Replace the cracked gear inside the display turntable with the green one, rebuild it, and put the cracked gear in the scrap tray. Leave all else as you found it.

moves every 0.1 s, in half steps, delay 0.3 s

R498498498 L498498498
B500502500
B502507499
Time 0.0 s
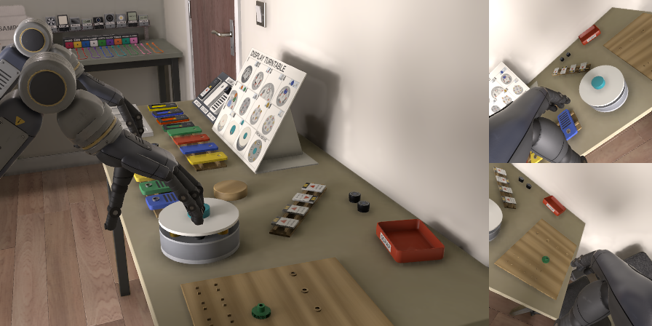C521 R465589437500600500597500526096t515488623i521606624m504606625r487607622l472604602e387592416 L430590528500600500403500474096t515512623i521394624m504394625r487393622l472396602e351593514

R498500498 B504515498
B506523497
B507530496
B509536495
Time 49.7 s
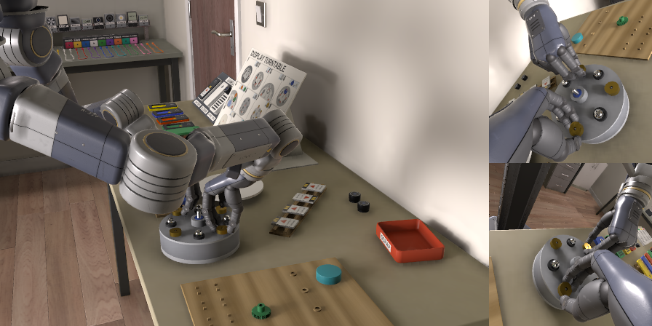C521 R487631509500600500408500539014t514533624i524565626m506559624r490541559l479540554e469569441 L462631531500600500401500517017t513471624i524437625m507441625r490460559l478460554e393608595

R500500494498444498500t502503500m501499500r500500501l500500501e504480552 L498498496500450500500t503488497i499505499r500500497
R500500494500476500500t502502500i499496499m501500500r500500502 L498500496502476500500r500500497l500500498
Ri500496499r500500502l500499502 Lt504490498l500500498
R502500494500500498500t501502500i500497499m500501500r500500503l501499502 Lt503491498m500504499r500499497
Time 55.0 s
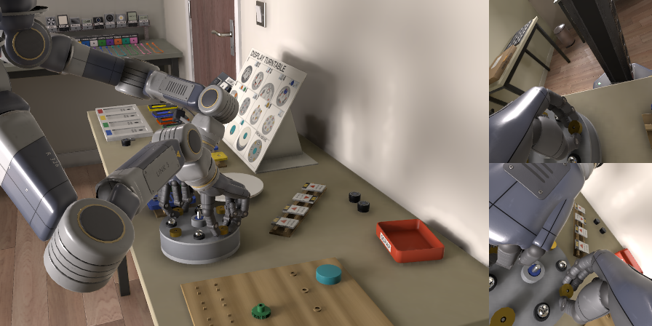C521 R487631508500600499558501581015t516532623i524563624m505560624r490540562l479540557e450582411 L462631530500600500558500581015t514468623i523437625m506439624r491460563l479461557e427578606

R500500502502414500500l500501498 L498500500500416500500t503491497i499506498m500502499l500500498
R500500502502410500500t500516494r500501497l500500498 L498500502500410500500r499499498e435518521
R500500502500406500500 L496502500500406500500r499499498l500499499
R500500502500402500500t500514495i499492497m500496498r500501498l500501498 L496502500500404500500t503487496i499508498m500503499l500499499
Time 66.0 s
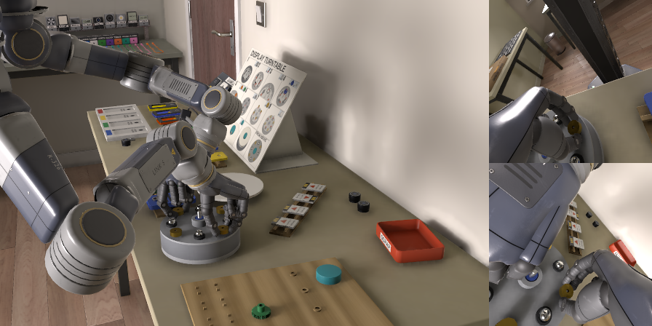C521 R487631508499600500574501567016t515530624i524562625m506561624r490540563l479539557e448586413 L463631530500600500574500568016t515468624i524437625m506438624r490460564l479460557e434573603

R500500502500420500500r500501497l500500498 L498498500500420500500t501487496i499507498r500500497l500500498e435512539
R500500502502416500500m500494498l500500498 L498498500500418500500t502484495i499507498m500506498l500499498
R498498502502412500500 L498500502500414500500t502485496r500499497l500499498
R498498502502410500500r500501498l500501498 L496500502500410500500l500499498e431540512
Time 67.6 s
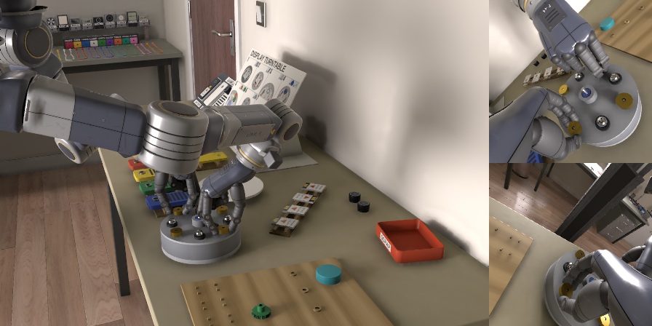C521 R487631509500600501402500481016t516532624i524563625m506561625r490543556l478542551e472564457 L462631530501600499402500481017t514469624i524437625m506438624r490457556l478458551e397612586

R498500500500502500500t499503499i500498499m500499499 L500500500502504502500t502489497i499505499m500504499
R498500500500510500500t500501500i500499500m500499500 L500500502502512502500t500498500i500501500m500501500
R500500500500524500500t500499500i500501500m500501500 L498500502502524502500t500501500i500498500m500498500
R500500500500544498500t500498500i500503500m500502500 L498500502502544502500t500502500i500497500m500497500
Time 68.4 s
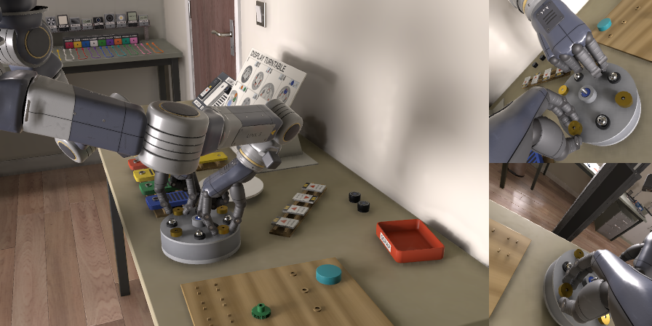C521 R487631509500600500400500504020t515529624i524565625m507563625r490543556l478542551e471567449 L462631530500600500400500504021t514471624i524435625m506436625r490457556l478458551e396607596

R498500496500594500500i500503500e467526408 L498500500500594502500t501502501r500502506l500501503
R500500496502594500500 L500500500500594502500r500500504e548412552
R500500496502592500500 L500500500498594500500r500500504l500500502
R498500498500592500500i501501501e460512429 L500500500498594500500i500499500r500500502l500500502
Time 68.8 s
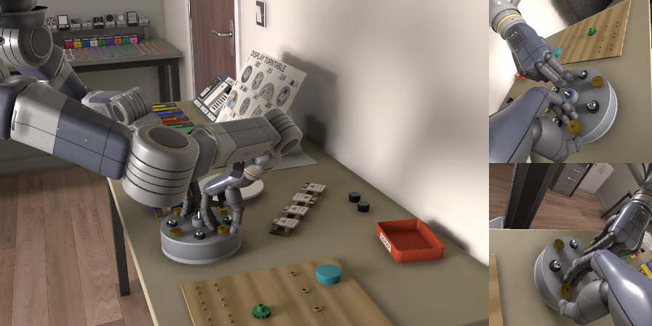C521 R487631509500600499424501565026t515526624i523568625m507567625r490543556l478542551e465572430 L462631530500600501424499565025t514473624i524433625m506433625r490458557l478459553e402589614

R498500498500592500500i501500501 L502500498500590500500
R498500498500586500500 L500500498500586500500r500501501
R498500500500582500500e466528475 L498500498500584500500r500501501l501500501
R498500500500582500500 L498500498500582500500r500501501
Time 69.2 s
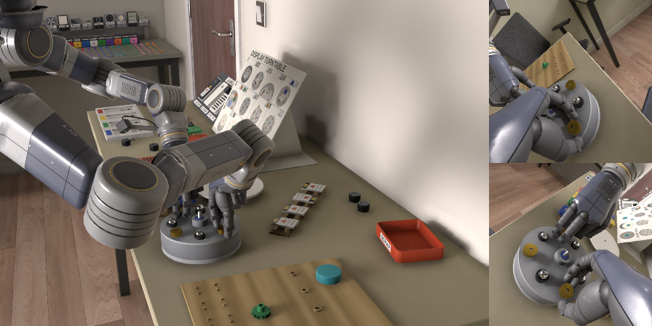C521 R487631508500600499484501599027t515526624i524569625m507567625r490543556l478542551e457575414 L462631531500600501484500599027t515475625i524432626m506433625r490459562l478459555e414577616

R498502500500582500500 L500500498500582500500r500500501
R498500498500580500500 L500500498500580500500r500500501l500501501
R500500498500580500500i499501500 L498500498500578500500r500500501e564478449
R500500500500558498500 L498498498500554500500
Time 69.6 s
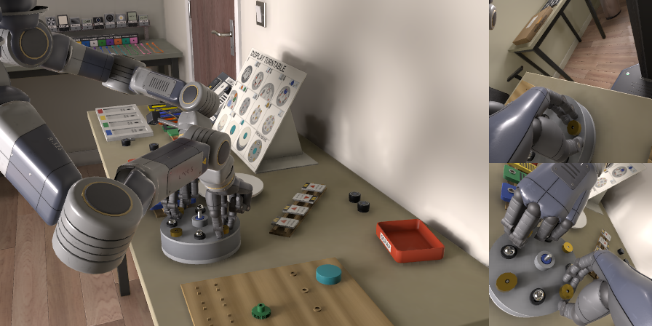C521 R487631508500600500545500590027t515526624i524569626m507567625r490543556l478542551e450581411 L462631530500600500545500589027t515475625i524432625m506433625r490460563l478459557e428575607

R500500500498524498500i500499499m500501500r500499502l500499501 L500498500500522500500t499500500l500501501
Lm501499500r500500501
Ri500499500 Ll501500501
Rt500502500i500499500m500499500r500499506l501499506 Lt500497500i500502500m500502500r500500502l501500502
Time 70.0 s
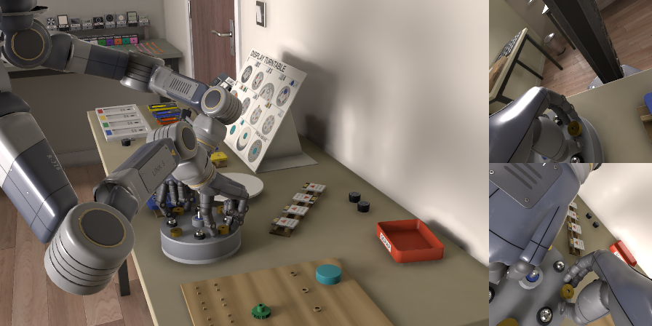C521 R487631508500600501581499559027t515526624i523569626m507567625r490543556l478541551e447590416 L463631530500600500580500559027t515474625i524432625m506433625r490460564l478460557e437572600

Rt500505500i500496500m500496500r500499508l501498508 Lt500494500i500505500m500505500
Ri500495500l501499507 Li500505500l500500501
R498500500500498500500t500505500m500495500 L498500500500498500500t500498500i500501500m500501500
R498500500500496500500t501503499i500501500m499500500 L498500500500496500500t501493498i499503499m500502499r500500499l500500499
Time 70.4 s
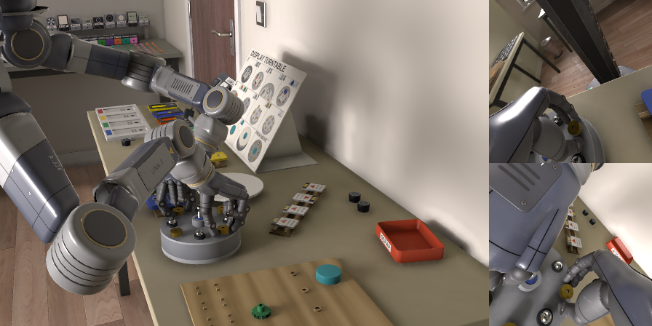C521 R487631508500600500581500559026t515526624i524568625m507567625r490541561l478540554e447590416 L463631530500600500581500559025t515473625i524433625m506433625r490460566l479461559e437572600

R498500500500492500500t501509498i499498499m499498499r500500499l500500499 L498500500500492500500t501487496i499506498m500505498r500500497l500500497
R500500500500486500500t502516495i499495498m499495497r500500497l501500497 L498500500500486500500t502484494i499508497m500507497l501500497
R500500500500462500500t502519494i499492498m500493497 L496500500500462500500t502484494i499509497r500500497
R498500500500434500500r500500497 L496500500500434500500t502484495r500500497l501499497e449516542
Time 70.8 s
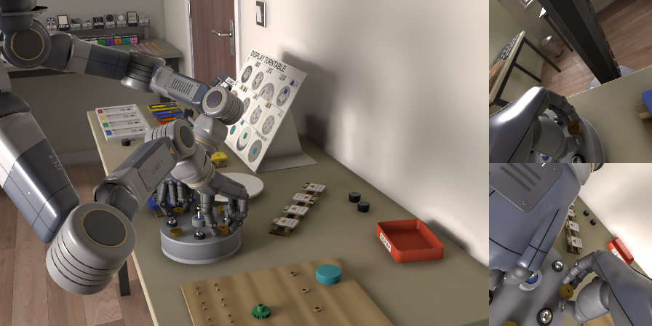C521 R487631508500600500579500561020t515529624i524564625m506564625r490541566l479539560e448589415 L463631530500600500579500561018t515469624i524436625m506437625r490460566l479461559e437572600

R500500502500420500500t501519494i499492498m500493498r500500497l501500497 L498498500500420500500t503482495i498509498m499507498
R500500502502418500500 L498498500500418500500t503482494r500500497e433516545
R500500502502420500500r500500497 L498498502500420498500r500500497l500500498
R500500502502416500500r500500497l500500498 L498500502500418498500t503484495i499508498m500505498l500500498
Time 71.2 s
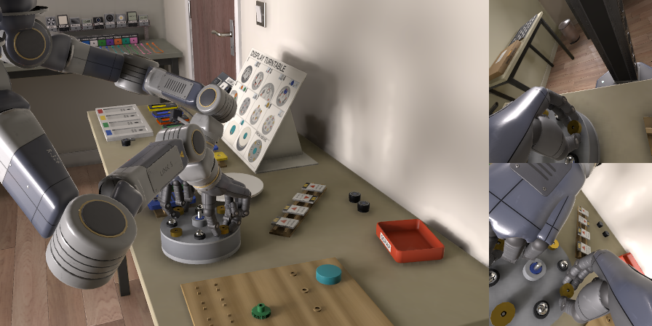C521 R487631508499600499553501585016t516531624i523563625m506562624r490540563l479539557e451579411 L463631530500600500553500585015t514468624i524437625m507438624r490460562l479460556e427576608

R500498502502412500500t500517494m500494498l500500498 L498500500500414500500t502487496i499507498m500504498r500499497l500500498
R498498502500410500500 L496500500500410500500t502489497i499506498m500503498l500499498e433534511
R498500504500408500500t500515495i499493498m500495498r499501498l500501499 L496500500500408500500t502491497e433552495
R498500502500404500500t499513496i499494498m500496498l500501499 L496500500500406500500t502491498m500503499r499499499
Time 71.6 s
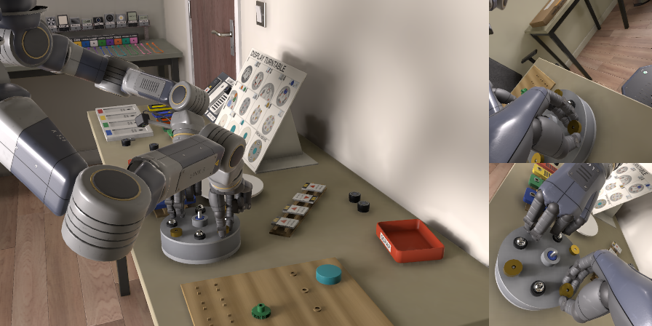C521 R487631508500600499494501600015t516532624i523563625m506561624r491540559l479539554e457575415 L462631530500600500493500600015t515467624i524436625m506438625r490460559l479460553e412579616

R496500502500400500500 L496502500500402500500t502490497l500499499
R496500502500396500500i499493498r500501499l500501499e540470605 L498500500500398500500t502487496i499507498m500505498r499499499
R496498502500396500500t499515495i499492498m500495498 L498500500500396500500r500499499
R496498502498400500500t499516495r500501499l500501499 L498500500502398500500t503487496r500498499
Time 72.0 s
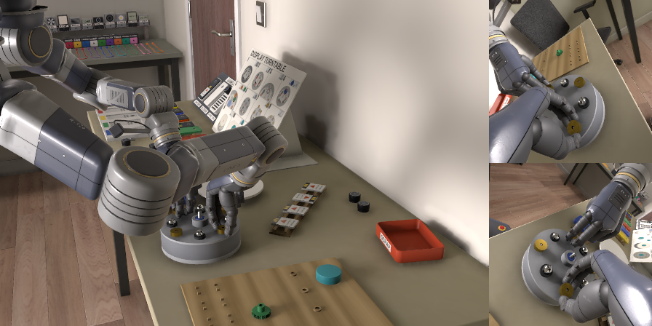C521 R487631508501600500431500572016t516532624i523564625m506562624r490541557l479540552e466572432 L462631530500600500431500572016t514468624i523437625m506438624r490459557l479459551e399592612

R496500500498408500500r500501499e511474593 L498500500502408502500m500504499
R496498500498426500500t499517495i499491497m500494498r500502499 L498500500502426502500
R496498500498460500500t499516495 L498500502502460502500
R496500500498486500500
